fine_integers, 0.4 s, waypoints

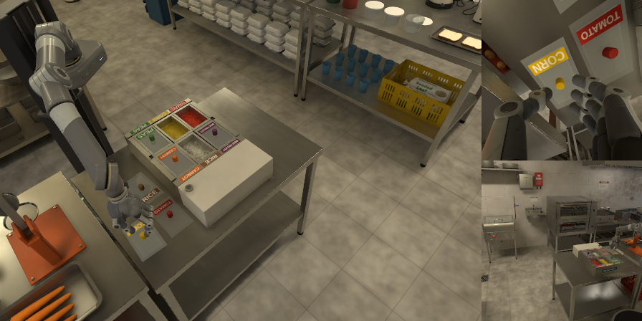R 584 -580 877, 12 -6 -99, 92 38 9, 34, tips 0 -30 176, 30 27 178, 0 28 178, -30 27 178. Base. Camera 1140 -1083 1929, -18 63 -75, 97 22 -5
58415,-58045,87675,16745,24946,273,3422,0,-2985,17588,3034,2716,17769,0,2767,17802,-3034,2738,17778,0,0,0

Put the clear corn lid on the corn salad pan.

58563,-58328,84282,16725,24933,239,3494,0,-3063,17623,3034,2727,17763,0,2712,17854,-3034,2749,17772,-5,-1,-3
